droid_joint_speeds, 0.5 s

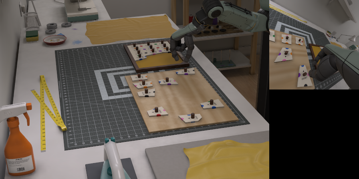R joints 12 -6 122 -32 -95 50, 448 -179 74, -1 -1 -100, 32 -95 1, 11, tips 19 35 149, 20 78 150, 8 52 90, -14 49 80. Torso joints 779. Base. Camera 1790 1010 795, -60 -67 -44, -73 68 -5

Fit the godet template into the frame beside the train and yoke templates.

[-0.07, -0.08, 0.01, 0.05, 0.11, -0.03, 0.90, 0.000, 0.000, 0.000, 0.000, 0.000, 0.000, 0.000, 0.000, 0.000, 0.000, 0.000, 0.000, 0.000, 0.000, 0.000, 0.000]
